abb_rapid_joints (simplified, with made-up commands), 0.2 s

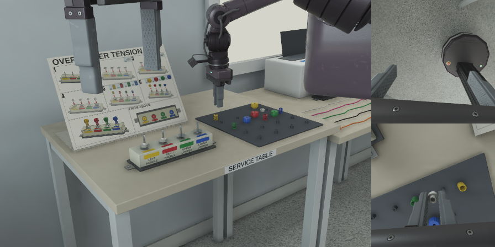R joints 98 63 -118 92 -70 3 76, 472 -388 940, 0 0 -100, 67 -74 0, 16. L joints 28 137 -11 131 -77 46 120, 286 392 1221, 0 0 -100, 0 -100 0, 110. Torso joints 810. Base. Camera 37 742 1308, 42 -84 -34, -90 -43 -3
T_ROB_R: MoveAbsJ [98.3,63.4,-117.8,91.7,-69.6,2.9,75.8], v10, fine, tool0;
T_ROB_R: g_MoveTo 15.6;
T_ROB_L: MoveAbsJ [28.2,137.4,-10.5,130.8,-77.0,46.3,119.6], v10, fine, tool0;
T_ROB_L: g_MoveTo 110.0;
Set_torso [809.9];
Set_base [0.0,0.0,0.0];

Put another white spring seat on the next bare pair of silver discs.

T_ROB_R: MoveAbsJ [97.4,58.6,-114.7,94.9,-71.4,2.2,83.7], v300, fine, tool0;
T_ROB_R: g_MoveTo 0.0;
T_ROB_L: MoveAbsJ [28.2,137.3,-10.6,130.8,-77.0,46.3,119.6], v10, fine, tool0;
